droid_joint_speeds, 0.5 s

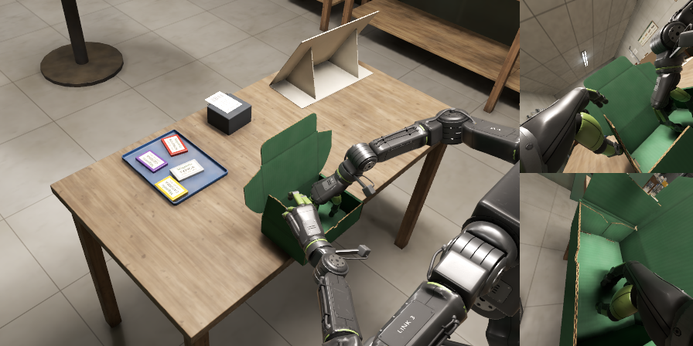R joints 71 15 -90 86 64 -53 15, 479 70 819, -4 -7 -100, 51 86 -9, 30, tips 15 25 125, 24 70 126, 7 70 125, -10 40 67, -21 39 60. L joints -5 77 -23 130 135 21 -71, 455 234 959, 68 -31 -67, -60 29 -74, 85, tips 15 3 124, 23 -97 126, 6 -97 125, -10 -40 66, -22 -39 60. Torso joints 401. Base. Camera -57 936 1921, 50 -53 -69, -70 -71 5

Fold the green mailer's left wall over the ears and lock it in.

[0.00, 0.00, 0.00, 0.00, 0.00, 0.00, 0.00, 0.66, 0.000, 0.000, 0.000, 0.000, 0.000, 0.000, 0.000, 0.000, 0.000, 0.000, 0.000, 0.000, 0.000, 0.000, 0.000, -1.13, -0.47, 1.14, -0.11, -1.01, -0.32, 0.71, 0.12, 0.000, 0.000, 0.000, 0.000, 0.000, 0.000, 0.000, 0.000, 0.000, 0.000, 0.000, 0.000, 0.000, 0.000, 0.000, 0.001, 0.000, 0.000, 0.000]
